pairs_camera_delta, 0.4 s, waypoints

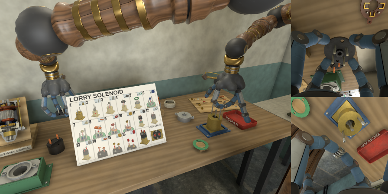R 385 50 813, 3 90 43, 94 -17 29, 14, tips 0 -17 163, 132 0 168, 0 17 163, -132 0 169. L -432 71 863, 3 90 43, 65 -35 68, 65, tips 0 42 178, 41 0 178, 0 -43 179, -43 0 179. Base. Camera 569, -3 -90 -43

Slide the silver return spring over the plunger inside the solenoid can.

R: position x=+1 y=+17 z=+8 grip=-14 thumb thumb_x=+0 thumb_y=+2 thumb_z=-2 index index_x=+0 index_y=+0 index_z=+0 middle middle_x=+0 middle_y=-3 middle_z=-2 ring ring_x=-6 ring_y=+0 ring_z=-5 | L: position x=+0 y=+0 z=+0 grip=-15 thumb thumb_x=-1 thumb_y=-16 thumb_z=-6 index index_x=-20 index_y=+1 index_z=-7 middle middle_x=+0 middle_y=+22 middle_z=-9 ring ring_x=+23 ring_y=+0 ring_z=-9 | base forward=+0 left=+0 turn_left=+0.0
